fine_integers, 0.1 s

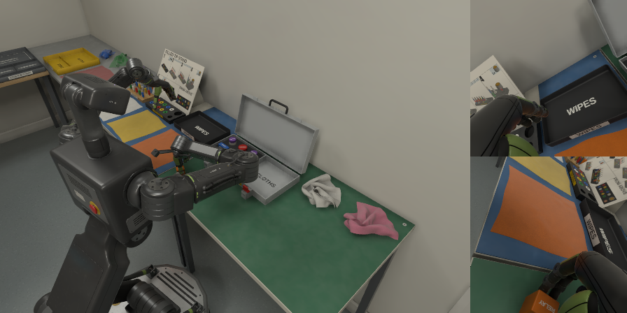R 376 96 38, 0 -1 -100, 59 81 -1, 26, tips 15 25 125, 24 66 126, 6 67 125, -10 41 66, -21 39 59. L 514 301 246, 0 0 -100, -100 0 0, 96, tips 15 12 123, 21 -106 124, 4 -106 125, -13 -107 122, -28 -104 102. Base. Camera -298 -767 937, 61 49 -62, 61 -79 -2
37642,9636,3790,9788,29841,-115,2635,1512,2502,12470,2412,6585,12582,617,6688,12532,-1002,4066,6585,-2104,3921,5940,51407,30139,24595,22198,-22196,-6,9600,1501,1196,12309,2112,-10563,12425,401,-10617,12531,-1257,-10692,12154,-2816,-10435,10223,0,0,0

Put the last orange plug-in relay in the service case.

37642,9631,3786,9788,29840,-117,1034,1518,2678,12464,2363,6438,12533,617,6331,12529,-1008,4066,6590,-2044,3930,5879,51409,30136,24597,22210,-22208,-20,9600,1499,1195,12310,2112,-10563,12425,401,-10617,12531,-1257,-10692,12153,-2817,-10435,10223,-17,-12,0
